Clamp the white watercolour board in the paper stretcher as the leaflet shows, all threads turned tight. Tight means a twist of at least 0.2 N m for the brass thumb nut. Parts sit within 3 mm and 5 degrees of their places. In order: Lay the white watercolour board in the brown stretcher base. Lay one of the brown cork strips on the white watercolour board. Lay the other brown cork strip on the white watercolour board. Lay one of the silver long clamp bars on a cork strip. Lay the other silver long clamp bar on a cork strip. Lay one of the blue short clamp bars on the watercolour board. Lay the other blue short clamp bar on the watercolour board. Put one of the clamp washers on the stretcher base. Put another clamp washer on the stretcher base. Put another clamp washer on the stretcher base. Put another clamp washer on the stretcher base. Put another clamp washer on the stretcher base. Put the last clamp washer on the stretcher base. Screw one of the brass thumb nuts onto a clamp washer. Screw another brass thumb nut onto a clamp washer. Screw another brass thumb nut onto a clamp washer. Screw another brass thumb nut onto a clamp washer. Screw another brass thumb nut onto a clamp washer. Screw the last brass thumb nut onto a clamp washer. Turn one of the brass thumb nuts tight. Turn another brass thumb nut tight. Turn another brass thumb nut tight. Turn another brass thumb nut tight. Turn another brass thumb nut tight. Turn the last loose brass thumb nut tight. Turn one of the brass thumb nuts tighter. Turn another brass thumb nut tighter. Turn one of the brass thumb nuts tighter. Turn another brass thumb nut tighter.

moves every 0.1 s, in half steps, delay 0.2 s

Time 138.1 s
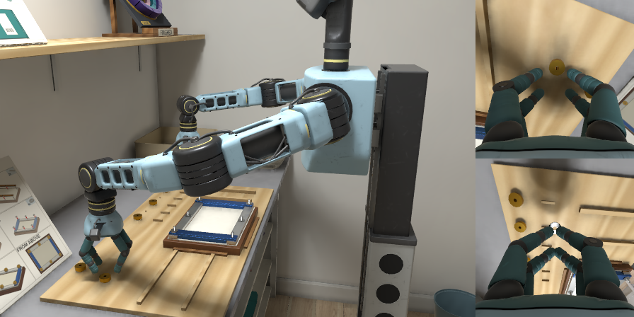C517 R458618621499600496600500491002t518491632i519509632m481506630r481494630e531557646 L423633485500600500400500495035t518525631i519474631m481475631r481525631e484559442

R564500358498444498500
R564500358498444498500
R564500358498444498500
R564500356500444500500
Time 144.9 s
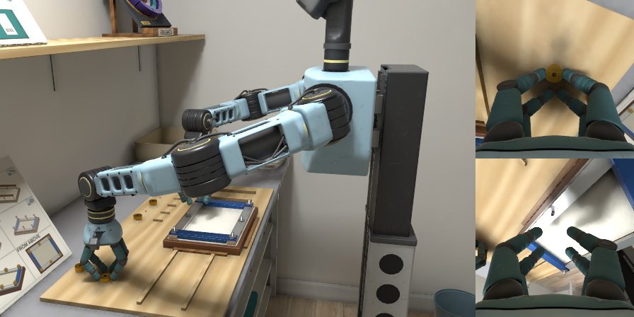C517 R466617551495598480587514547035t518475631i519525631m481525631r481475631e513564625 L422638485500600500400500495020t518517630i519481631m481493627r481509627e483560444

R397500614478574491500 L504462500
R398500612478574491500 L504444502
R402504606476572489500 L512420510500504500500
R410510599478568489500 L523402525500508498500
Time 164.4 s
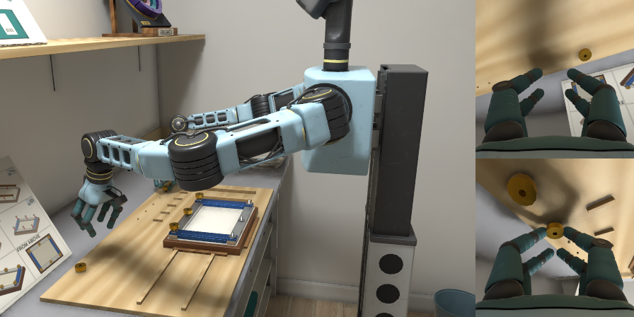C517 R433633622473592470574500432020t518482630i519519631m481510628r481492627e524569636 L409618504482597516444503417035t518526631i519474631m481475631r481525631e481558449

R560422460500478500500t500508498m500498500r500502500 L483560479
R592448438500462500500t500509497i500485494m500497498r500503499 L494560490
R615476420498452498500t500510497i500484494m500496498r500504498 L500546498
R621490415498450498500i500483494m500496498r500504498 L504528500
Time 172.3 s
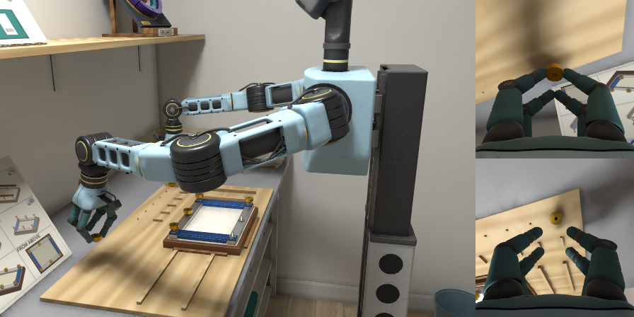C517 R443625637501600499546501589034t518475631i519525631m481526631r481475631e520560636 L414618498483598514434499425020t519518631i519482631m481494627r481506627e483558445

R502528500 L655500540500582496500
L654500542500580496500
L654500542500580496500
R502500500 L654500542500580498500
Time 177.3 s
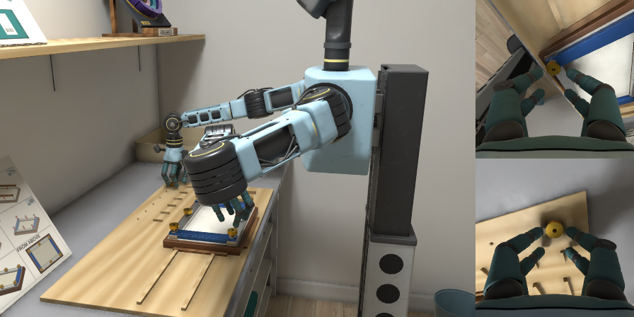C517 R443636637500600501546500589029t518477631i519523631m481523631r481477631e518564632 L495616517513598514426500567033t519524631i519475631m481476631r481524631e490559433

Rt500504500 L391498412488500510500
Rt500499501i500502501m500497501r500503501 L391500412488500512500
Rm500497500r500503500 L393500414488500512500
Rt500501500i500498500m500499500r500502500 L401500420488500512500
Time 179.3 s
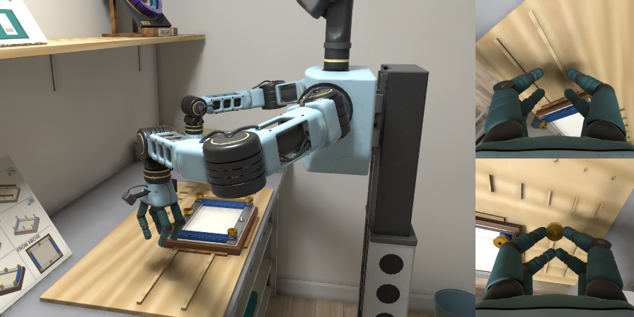C517 R465617607499600501493499600019t518482631i519518631m481507628r481495627e531559646 L455614486500600500426500567033t519524631i519475631m481476631r481524631e498552423

R593500380500436498500
R593500380500436498500
R593502378498436498500
R591500377498436498500
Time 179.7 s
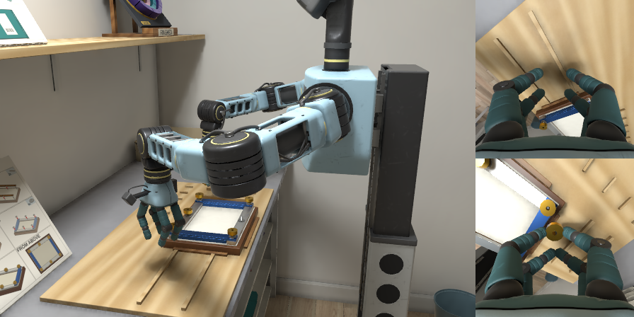C517 R480617586498600501456498590019t518482631i519518631m481507628r481495627e531561645 L455614486500600500426500567033t519524631i519475631m481476631r481524631e498552423

R591500379498436498500
R587500385498438498500
R578504397498444498500
R559520424498458498500
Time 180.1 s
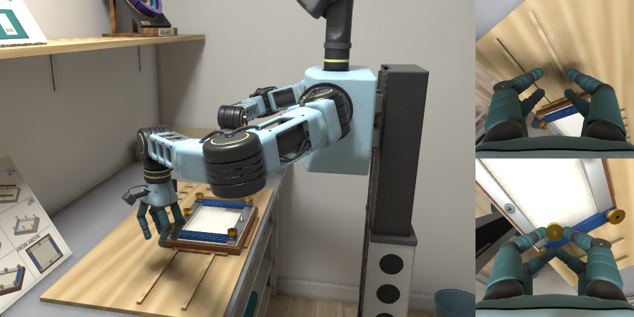C517 R496617565499600500425499566019t518482631i519518631m481507628r481495627e523564638 L455614485500600500426500567033t519524631i519475631m481476631r481524631e498552423

R538534451500474498500
R519534479
R508522492
R506510500
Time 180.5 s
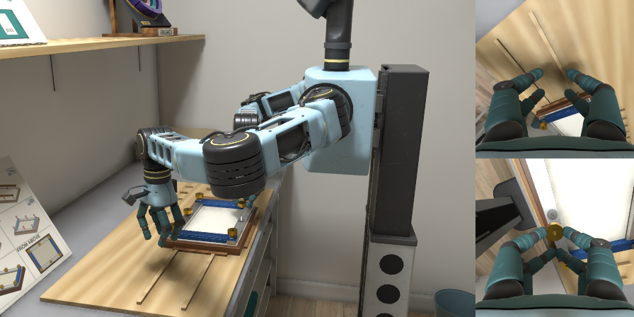C517 R505621552500600501412499547019t518482631i519518631m481507628r481495627e516568628 L455614485500600500426500567033t519524631i519475631m481476631r481524631e498552423

hold
hold
hold
hold
hold
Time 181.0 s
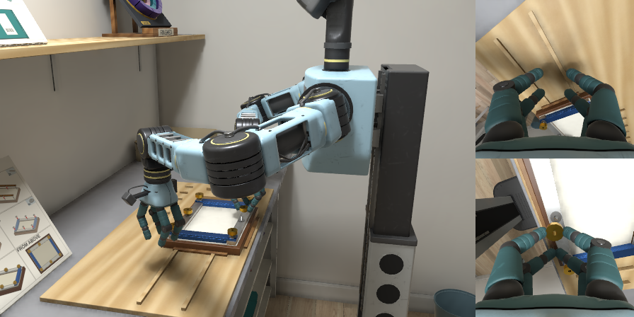C517 R506623552500600500411500546019t518482631i519518631m481507628r481495627e516569627 L455614485500600500426500567033t519524631i519475631m481476631r481524631e498552423

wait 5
L502500502
hold
hold
R496502494 L502498502
R492502488
R491504486
R492504488
R496504494
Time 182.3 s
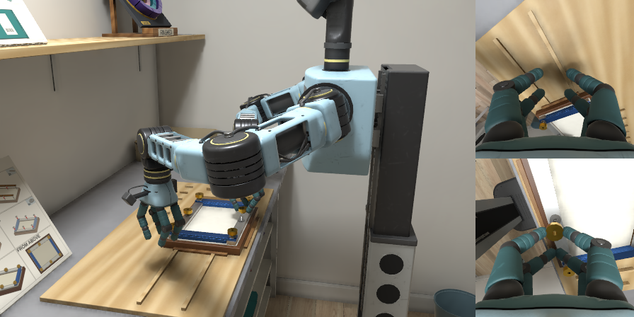C517 R505624550500600500411500546019t518482631i519518631m481507628r481495627e516570626 L455614486500600500426500567033t519524631i519475631m481476631r481524631e498552423

R500506498498500502500
R502508500
R502512500
R502512500
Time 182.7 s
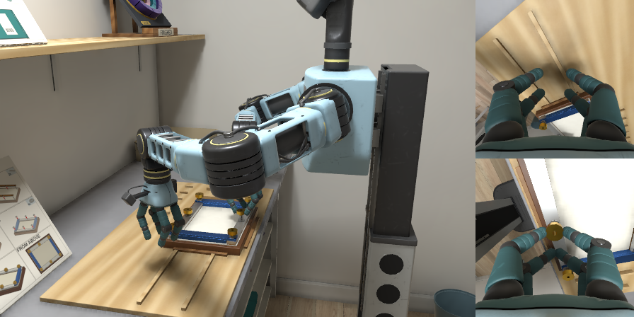C517 R504625549500600500411500546019t518482631i519518631m481507628r481495627e515570624 L455615486500600500426500567033t519524631i519475631m481476631r481524631e498552423

R502512500t500508497i500486495m500496498r500504498
R502510500t500503499i500495498m500499499r500501499
Rt500499500i500501500m500501500r500499500
R502502502t500497500i500503500m500503500r500497500
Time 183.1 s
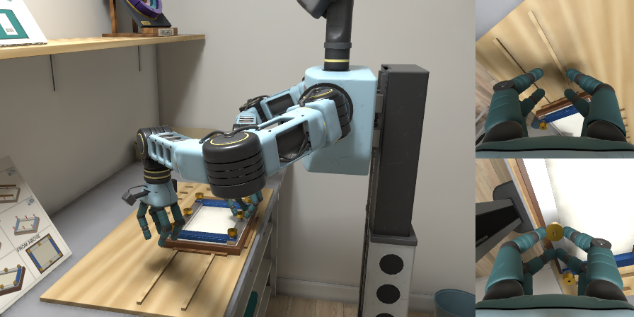C517 R504627549499600500411500546020t518482631i519518631m481508628r481495627e515571625 L455614486500600500426500567033t519524631i519475631m481476631r481524631e498552423

Rt500495500i500505500m500505500r500495500
Rt500494500i500507500m500511502r500487502
Rt500496500i500504500m500512503r500486503
Rt500499500i500501500m500510503r500488503
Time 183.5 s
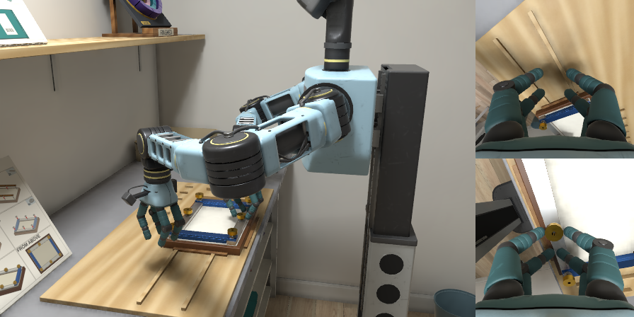C517 R503627549499600500411500546028t518478631i519522631m481511628r481491627e515571625 L455615486500600500426500567033t519524631i519475631m481476631r481524631e498552423

Rm500507502r500492502
hold
hold
hold
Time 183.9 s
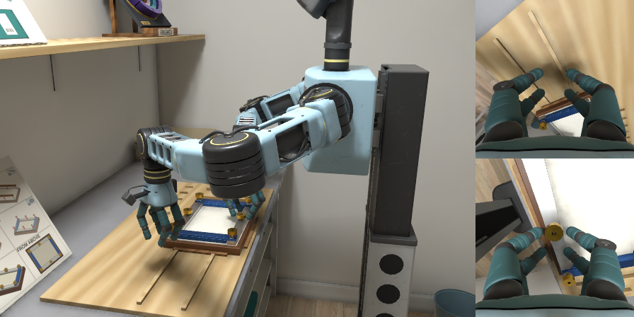C517 R504627549499600500411500546033t518475631i519524631m481523631r481478630e515571625 L455614486500600500426500567033t519524631i519475631m481476631r481524631e498552423

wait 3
R502500502
hold
hold
R504484502 L503500516500488500500e488494510
R504468504500496500500 L505500532500474500500e477498521
R503454516500482500500 L506502562500450500500
R503454534500462500500 L507504588500430500500
R504468560500430500500 L507506618500406500500
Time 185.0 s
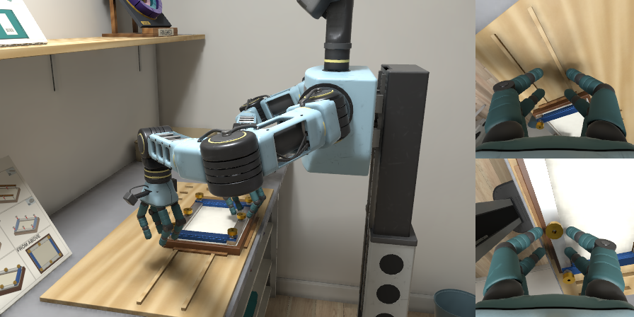C517 R504625549499600500411500546033t518475631i519524631m481524631r481476631e515570625 L455615488500600500422500563033t519524631i519475631m481476631r481524631e497552424

R503484580502402500500 L509506640500390500500
R504494594502384498500 L510508653500378500500
R506498596502380498500 L510508659500372502500
R507498586500390498500 L512508657500372502500
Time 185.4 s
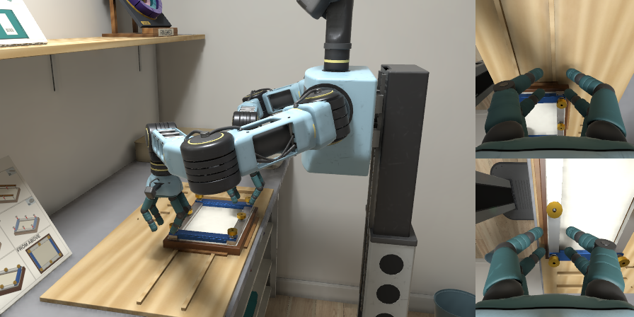C517 R504619557499600499401499511033t518475631i519524631m481524631r481476631e518564633 L455616506500600500401500517033t519524631i519475631m481476631r481524631e487555437

R505502570500408500500 L512508657502372502500
R504508548500438500500 L510508647502380502500
R503514528502462500500 L509510632502390502500
R502514512 L506516600502416502500
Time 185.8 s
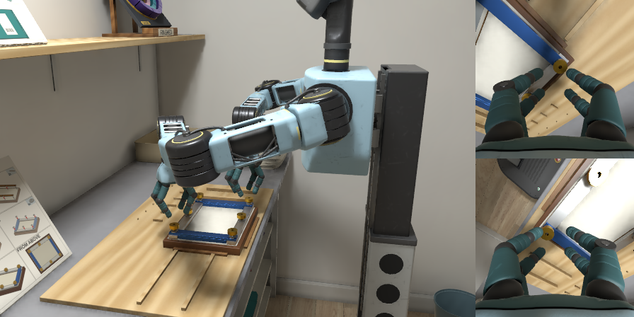C517 R505619573500600499415500447033t518475631i519524631m481524631r481476631e530558645 L457618534500600499418500443033t519524631i519475631m481476631r481524631e478561460

L505522566502442502500
L503520532502468502500
R502498496500500500500 L502516510
L500508500
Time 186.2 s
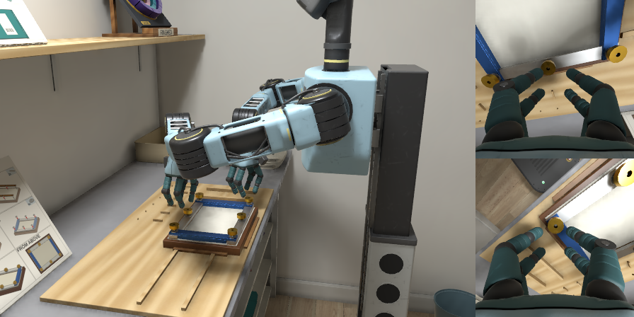C517 R505621577500600500425500433033t518475631i519524631m481524631r481476631e533557647 L458620554500600499460499408033t519524631i519475631m481476631r481524631e477564480

hold
hold
hold
hold
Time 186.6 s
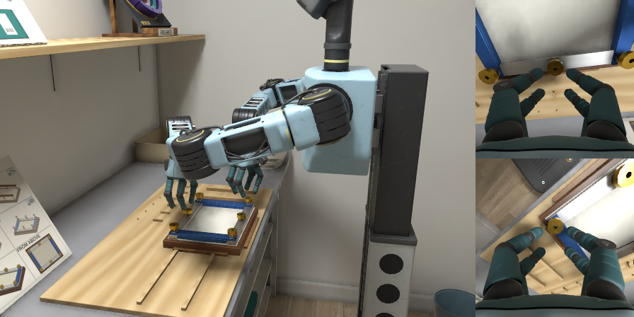C517 R505621577500600500425500433033t518475631i519524631m481524631r481476631e533557647 L458622555500600500466500406033t519524631i519475631m481476631r481524631e478565481

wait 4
R500500496 L500498496
hold
hold
hold
R502498498
L502500498
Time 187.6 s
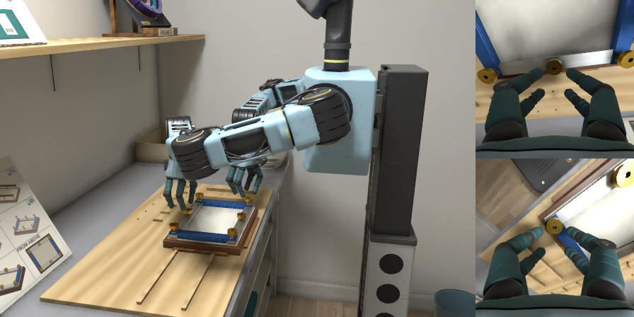C517 R505621577500600500425500433033t518475631i519524631m481524631r481476631e532557647 L458622555500600500466500406033t519524631i519475631m481476631r481524631e478565481

R502500498500496500500
R500504494500478500500 L504506498500502498500
R498512492500460500500 L506514498500506498500
R498518492502462502500 L506520498
R500522494t500505500i500495500m500495500r500504500 L504522498t500495500i500505500m500505500r500496500
R500518496 L502518498
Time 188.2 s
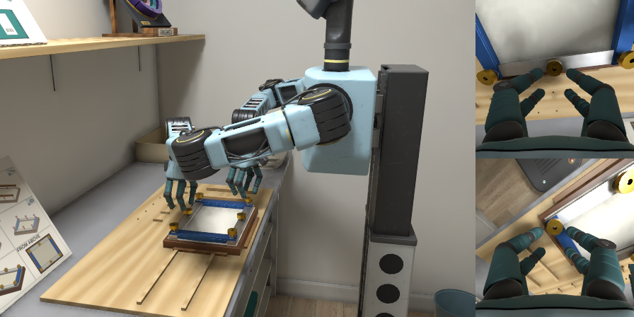C517 R504622576500600499433500426033t518475631i519524631m481524631r481476631e532557647 L458623555500600500465500406033t519524631i519475631m481476631r481524631e478565481

R502514498t500505500i500495500m500495500r500504500 L502514500t500495500i500505500r500496500
R502508500500502500500t500501500i500499500m500499500r500501500 L502508500500502500500t500499500i500502500m500501500r500498500
R502504500500506500500t500505498i500491497m500491497r500508498 L502504500500506500500t500494498i500510497m500509497r500490497
R502500500500508500500t500512495i500481492m500482492r500518493 L502500498500508500500t500486495i500521491m500521492r500480492
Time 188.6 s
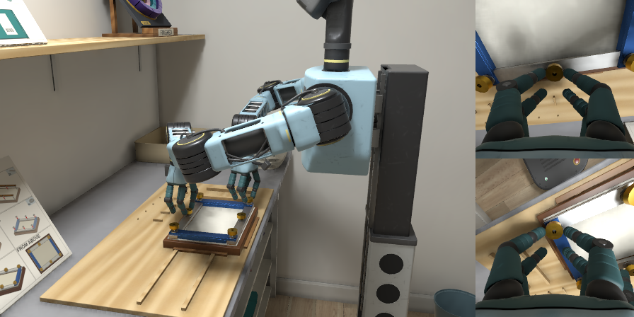C517 R504626576500600500440500420024t518480631i519520631m481520631r481480631e531559646 L458627555500600500463500407024t519520631i519480631m481480631r481521631e478567481

R504500500500516500500t500516493i500474488m500476488r500524489 L502498500500516500500t500481492i500529486m500527487r500473487
R508498504500556500500t500515494i500476489m500483491r500517491 L506498504502556500500t500484493i500526488m500519491r500482491
R514498507500600500500t500515495i500476490m500490496r500510496 L512498510502600500500t500485495i500524490m500509496r500491496
R520498507500632500500t500514496i500477491m500491497r500509497 L518498513502632500500t500488496i500520492m500506498r500494498
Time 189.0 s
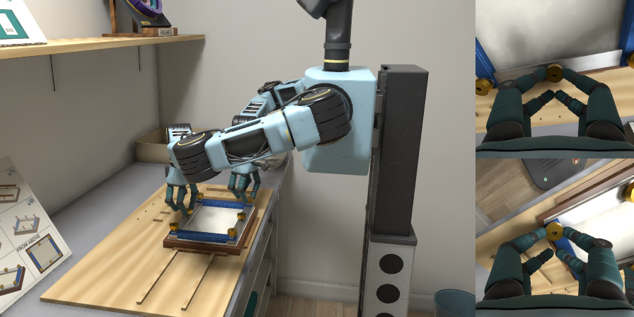C517 R504626576500600500437500423020t518482630i519518630m481506626r481493626e531559646 L458628555501600500459500409019t519517630i519482631m481494626r481506626e479567482

R524498505500644500500t500514495e520510509 L522498511500644502500t500490497i500518493m500504499r500496499
R526498501500646500500i500479492m500493497r500508497 L524498505500648500500t500491497i500515495m500502500r500498500
R524498495500648500500t500511497i500482493m500496498r500504498 L526498501500648500500t500492498i500513496m500500501r500500501
R522498489500648500500t500509497i500485494m500499499r500501499 L524498495500646500500t500493498i500511497m500498501r500502501
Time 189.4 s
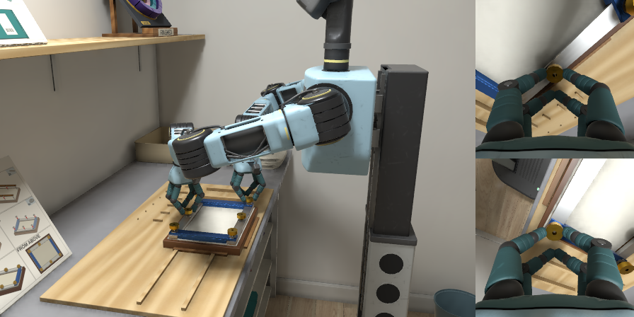C517 R507626577500600500402500480020t518482630i519518631m481505626r481494627e535561647 L461628558500600500410500456019t519518630i519482631m481494627r481506627e478565483

R521500485500648500500t500507498i500488495m500501500r500499500 L524498491500646500500t500495499i500509497m500497501r500503501
R517500481500648500500t501506498i500490496m500502501r500498500 L521500485500646500500t500496499i500507498m500495501r500505501
R515500479500646500500i500490497m500502501r500498501 L519500483500648500500i500505499m500494502r500506502
R509500476500646500500 L515500479500648500500t500497500i500504499r500505502
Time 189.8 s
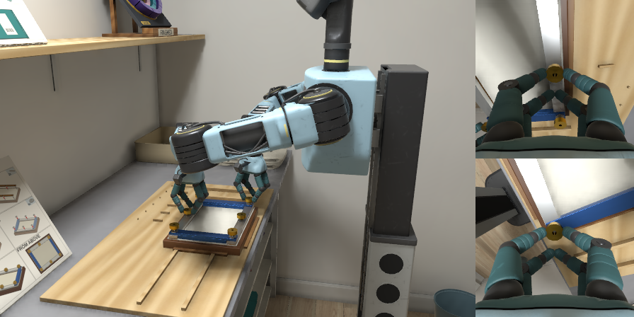C517 R511626576500600500423500564020t518481631i519518631m481506627r481492627e537565648 L465628558500600500409500542020t519518631i519482631m481492628r481508628e477562483

R503498474500648500500i500489496 L509500476500646500500t500496499i500505498r500503501
R497498474500648500500i500488496m500499500r500501500 L505500474500646498500i500506498m500499500r500501500
R493500476502648500500 L499500474500646498500
R489500480502646500500 L495500476500648500500
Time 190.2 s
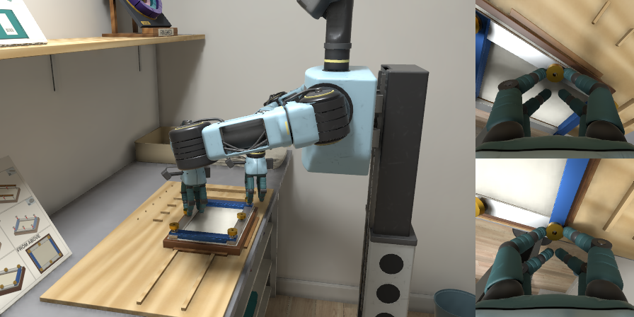C517 R512626573500600500502500600021t519481630i519519631m481508628r481491628e537571645 L467628554499600500476500597021t519519631i519481631m481487630r481514630e476560480

R485500481500646500500 L489500478500648500500i500507498m500501500r500499500
R480500487500648502500i500489496m500501500r500499500 L485500481500648500500t499495498i500508497m500502499r500498499
R480500491500648502500t500505499i500490497m500502501 L483500485500646500500m500503499r500497499
R478500497500648500500r500498501e505526482 L480500489500646500500m500502499
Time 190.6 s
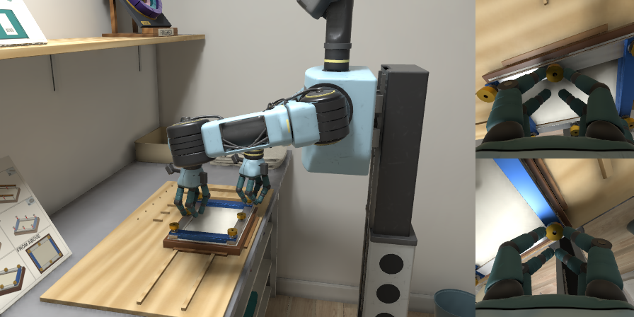C517 R511626569501600500579500561021t519481630i519519631m481507628r481491628e536577641 L466628551500600500561500579021t519519631i519481631m481487630r481514629e476557476

R478500501500646500500r500499500 L478498493500646500500t500494498i500510497m500503499r500497499
R480500507500646500500 L478498499500648500500t500492498i500512497m500504499r500496499
R484500511500646500500e508510494 L480498505500648500500m500504499
R485500515502648500500t500504499i500491497m500501500r500499500e510506500 L482500509500648500500m500502499
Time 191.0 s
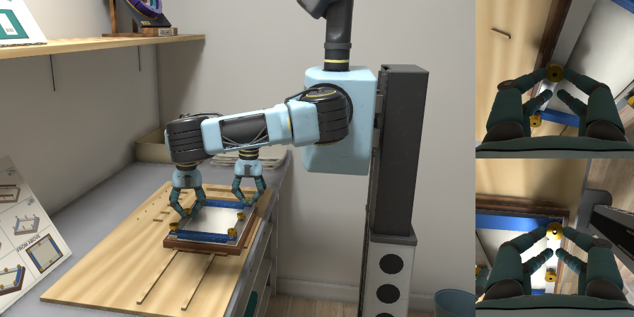C517 R507626568500600500597500476021t519481631i519519631m481509628r481490628e537582638 L463628549500600500600500503021t518518631i519482631m481489629r481511629e475555475

R489500516502638500500m500502501r500498501e512508500 L485500513500640502500t500494498i500510496m500499500r500501500
R494500512500598500500i501492498 L492500510500598502500t500496499i500508497m500496501r500504501
Rm500501500 Lt500497499i500506498m500495502r500506502
L500498500500514500500i500505499m500495502
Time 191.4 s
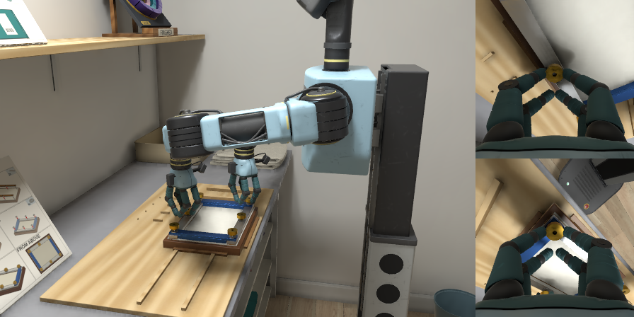C517 R504626571500600500543500410021t519481631i519519631m481509629r481489628e539584637 L459628550500600500565500424020t519518631i519481631m481492628r481508628e475554478

Rm500501500
Lt500496499i500508498m500499500r500499500
Rt500503499i501494498 Lt500497499i500506498m500501499
R502500498500498500500t500501500i500498500m500499500 L502500498500498500500t500499500i500502500m500501500r500499500
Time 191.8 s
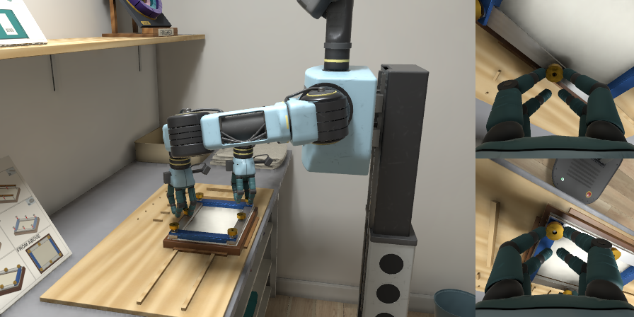C517 R503626572500600500523500403021t519481631i519519631m481511629r481488629e540585637 L459628551500600500548500412021t519518631i519481631m481487630r481514630e475554479

R502500498500496500500t500499500i500501500m500501500r500499500 L502500498500496500500t500501500i500499500m500499500r500502500
R502500496500492500500t500497500i500503500m500503500r500497500 L502500498500492500500t500503500i500496500m500496500r500504500
R502500496500484500500t500495500i500505500m500505500r500495500 L502500496500484500500t500505500i500495500m500494501r500506501
R506498490500444502500 L506500492500448500500m500495500r500505500
R511498484500400502500t500499500i500502500m500507501r500493501 L513498486500406500500t500502500i500498500m500494501r500506501
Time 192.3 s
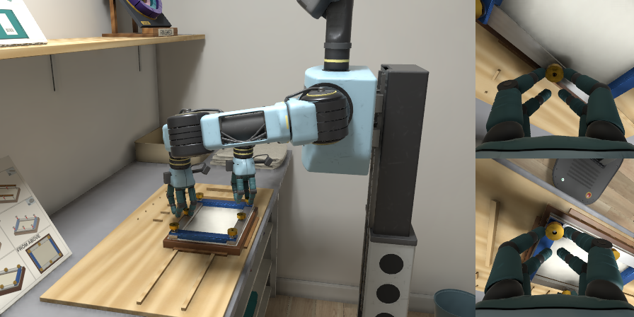C517 R503626572500600500525499403025t519480631i519520631m481511629r481488629e540585637 L459628551500600500549500413024t519520631i519479632m481486629r481514630e475554479

R515498483500368500500m500508502r500493502 L519498487500374500500m500495501r500505501
R519500483502356500500 L521498487500364500500m500495501r500504501
R521498487500354500500m500505501r500496501 L522498493500362500500r500503501
R524498491500352500500 L524500497500360500500
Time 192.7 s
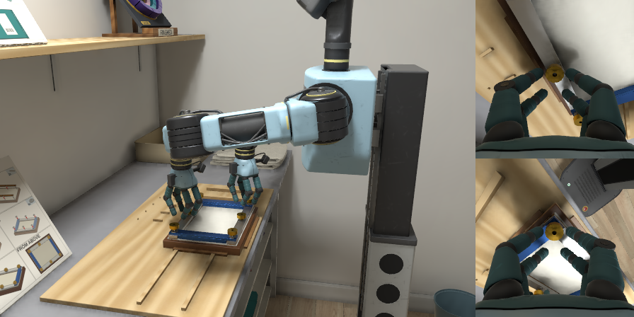C517 R504626570500600500568500427031t519476631i519524631m481518630r481481630e538583638 L460628550500600500583500444031t519523631i519476632m481480630r481520630e475554477

R524498499500352500500 L524500501500360500500
R524500505500352500500r500499500 L522500505500360500500r500501500
R524500509500354500500 L520498511500362500500
R522500511500354500500 L517498515500362500500
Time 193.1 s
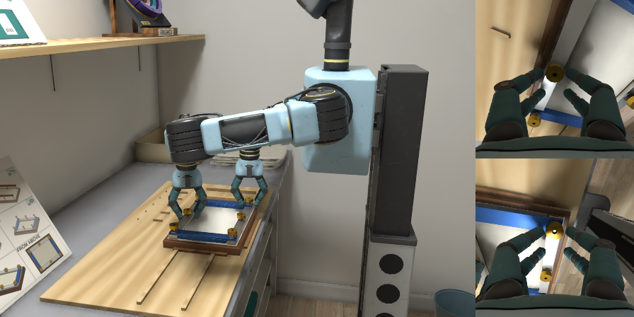C517 R508626568500600500600500507031t519477631i519524631m481523631r481477631e535578639 L464628549500600500597500525031t519523631i519476632m481477631r481523631e475556475

R517498515500354500500 L515498517500360500500e501506518
R513498519500352500500 L511500518500360500500
R507498522500352500500 L505500520500360500500
R503500522500352500500 L501500520500362500500
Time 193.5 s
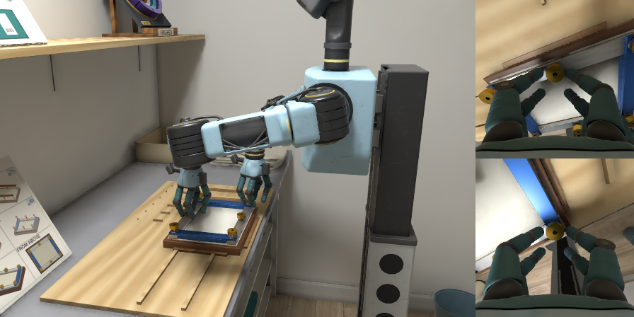C517 R512626570500600500557500582031t519477631i519524631m481523631r481477631e535573643 L467628551500600500545500589031t519523631i519476632m481477631r481524631e476558477

R497500522502354500500 L495498520500362500500
R493500520502354500500 L491498518500360500500
R487498518500354500500 L487498514500360500500
R483498513500352498500e494468508 L486498511500360500500
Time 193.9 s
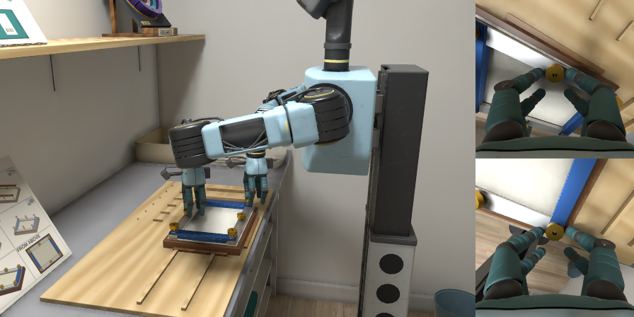C517 R512626574500600500471500596031t519477631i519524631m481523631r481477631e536567646 L467628555500600500463500593031t519523631i519476632m481477631r481524631e476560480

R482498509500352500500e490468504 L484500507500362500500
R480498505500352500500 L482500505500362500500
R478500499500354500500 L480500499500362500500
R478500495500354500500 L480500493500360500500
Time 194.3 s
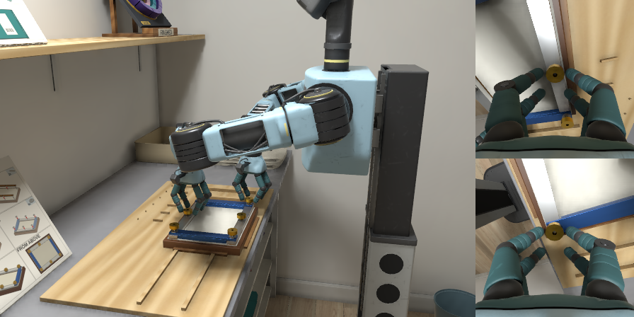C517 R509626577500600500407500537031t519477631i519524631m481523631r481477631e536561648 L464628558501600500406501534031t519523631i519476632m481477631r481524631e477562483

R480500489500352500500 L480498489500360502500
R485498485500360500500t500505500i500494500m500496500r500504500 L483498485498362500500
R490498488500404500500 L487498483500362500500
R496498494500456500500t500505500m500496500r500504500 L491500482500370500500t500495500i500506499m500504500r500495500
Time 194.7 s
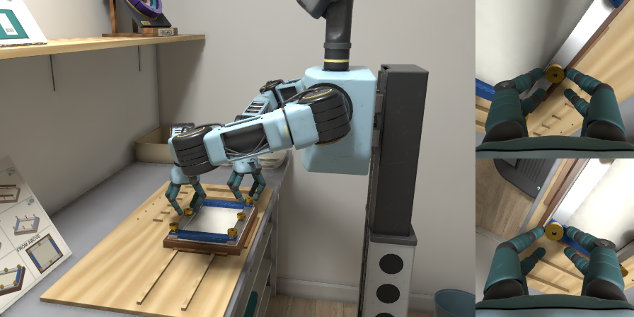C517 R505626577500600500413500451031t519477631i519524631m481523631r481477631e533558647 L460628557500600500412500452031t519523631i519476632m481477631r481524631e478564483

R500498498500494500500t500504499i500494498m500495499r500505499 L497498486500410502500
R504500500500514502500t500512495i500481492m500484494r500516494 L500500492500458500500t500495500i500506500m500504500r500495500
R508500504502554502500t500519492i500471486m500474488r500526488 L500500498500494500500t500498499i500503499r500497499
R514498509500598500500t500517493i500474488m500480491r500520491 L502500500500514500500t500492497i500513495m500512496r500487495
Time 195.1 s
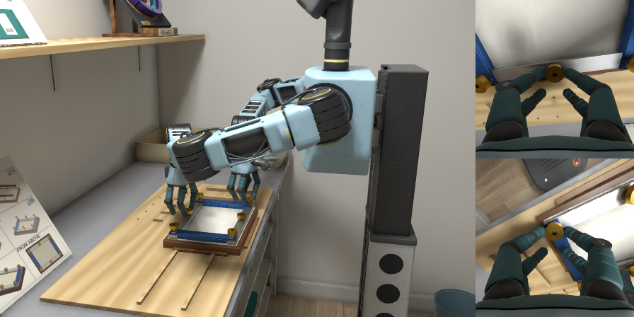C517 R504626576500600500439500421023t519480631i519520632m481519631r481481631e530557646 L458628555500600500470500405024t519520631i519479631m481479631r481521631e478566481

R520498509500630500500t500514494i500478490m500492496r500508496 L506498506500554500500t500486494i500522490m500520491r500479490
R522498505500640500500t500512495i500481492m500497498r500504498e520514509 L510498510500596500500t500486494i500523490m500520491r500480491
R524498501500642500500t500510496i500483493m500499499r500501499e514512503 L513498515500626500500t500486495i500522491m500512495r500488495
R524498495500644500500t500509497i500484494m500499500r500501500 L518498513500636500500t500487496i500520492m500506498r500494498
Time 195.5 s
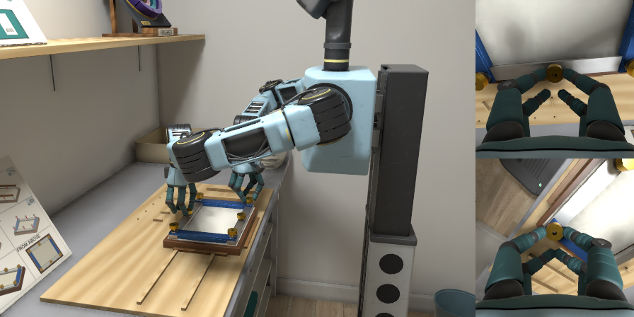C517 R506626577500600500410500457020t519482630i519518631m481506626r481494626e533559647 L458628555500600500464500407020t519518630i519482630m481490628r481509627e478566481

R522498491500644500500i500485494m500499500r500501500 L522498509500638500500t500489497i500519493m500505499r500496499
R523498487500644500500t500511497i500484494 L524498505500638500500i500517494m500504499r500497499
R519498483500644500500 L524498499500640500500t500491497i500515495m500502499r500499500
R515498481500644500500 L524498495500640500500t500492497i500512496m500499500r500501500
